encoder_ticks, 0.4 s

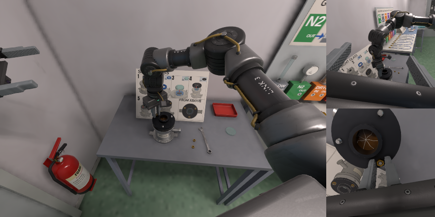R joints 103 14 -116 77 -70 17 135, 602 -160 140, 0 0 -100, -32 95 0, 18. L joints 65 41 -23 92 -63 41 -131, 554 181 476, 0 -100 4, -94 -1 -34, 110. Torso joints 755. Base. Camera 129 -28 636, 69 -25 -68, -34 -94 0
3218,2203,727,2928,1250,2242,3586,18,2787,2519,1788,3099,1335,2517,561,110,755,0,0,2048

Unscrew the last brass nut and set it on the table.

3219,2203,724,2931,1253,2243,3567,10,2786,2519,1788,3099,1335,2517,561,110,755,0,0,2048
